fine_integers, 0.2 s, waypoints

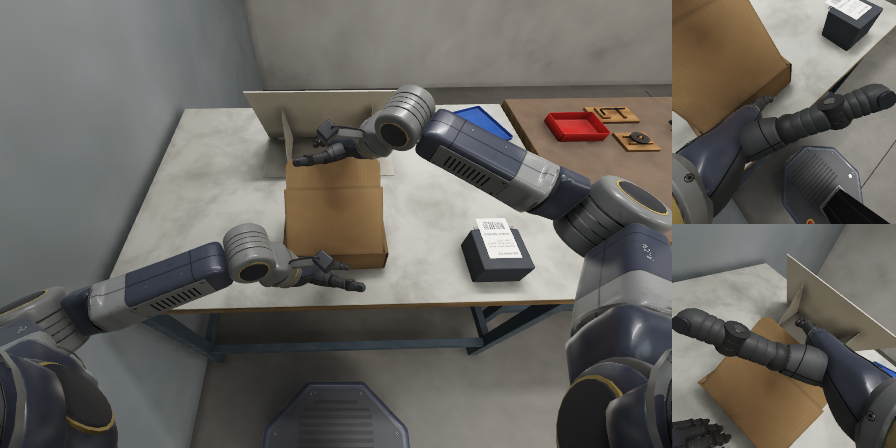R 536 4 1006, -14 23 -96, 93 36 -5, 96, tips 122 1 31, 27 143 97, 4 153 102, -18 145 97, -40 123 85. L 311 13 877, -48 -29 -83, -86 36 37, 96, tips 122 -2 32, 27 -143 97, 4 -153 102, -17 -145 97, -40 -123 85. Base. Head 0 55. Camera 106 0 1461, 57 0 -82, 0 -100 0
53556,441,100619,-16372,-23846,-1595,9600,12171,113,3129,2652,14320,9665,418,15311,10153,-1778,14480,9723,-4000,12287,8492,31118,1335,87705,15076,-20542,-731,9600,12233,-210,3236,2701,-14326,9682,439,-15319,10198,-1738,-14458,9692,-3963,-12308,8529,0,0,0,-13,9601

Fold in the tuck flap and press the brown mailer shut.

53346,410,100111,-16342,-23776,-1511,9600,12171,111,3118,2656,14402,9575,416,15311,10155,-1775,14481,9719,-4003,12319,8484,31464,1297,87721,15079,-20541,-727,9554,12194,-50,3133,2692,-14344,9619,424,-15303,10259,-1733,-14446,9705,-3939,-12253,8491,11,-5,-1,-25,9593
